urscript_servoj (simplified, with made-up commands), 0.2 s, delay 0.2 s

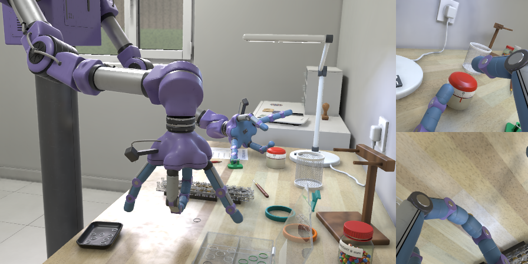R joints 39 29 46 57 -108 -75, 640 -579 777, 0 1 -100, 0 100 1, 0, tips 0 -2 161, 116 0 177, 0 12 161, -125 0 174. L joints 31 -8 33 132 -51 32, 796 -21 830, 75 -66 6, -35 -31 88, 45, tips 0 32 179, 146 0 158, 0 -32 179, -150 0 154. Camera 840 -1340 1130, -21 95 -22, 98 22 2
right: servoj([0.6752, 0.5019, 0.8096, 0.9939, -1.8859, -1.3060])
right: rq_move(255)
right: set_thumb([0.000, -0.002, 0.161])
right: set_index([0.116, 0.000, 0.177])
right: set_middle([0.000, 0.012, 0.161])
right: set_ring([-0.125, 0.000, 0.174])
left: servoj([0.5332, -0.1420, 0.5804, 2.3072, -0.8952, 0.5654])
left: rq_move(197)
left: set_thumb([0.000, 0.032, 0.179])
left: set_index([0.146, 0.000, 0.158])
left: set_middle([0.000, -0.032, 0.179])
left: set_ring([-0.150, 0.000, 0.154])

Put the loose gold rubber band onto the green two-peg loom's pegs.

right: servoj([0.7131, 0.4819, 0.6732, 0.9079, -1.7547, -1.4033])
right: set_thumb([0.000, 0.007, 0.152])
right: set_index([0.117, 0.000, 0.177])
right: set_middle([0.000, -0.005, 0.147])
right: set_ring([-0.129, 0.000, 0.171])
left: servoj([0.5384, -0.1397, 0.5584, 2.3229, -0.9072, 0.4932])
left: set_middle([0.000, -0.032, 0.178])
left: set_ring([-0.159, -0.008, 0.141])
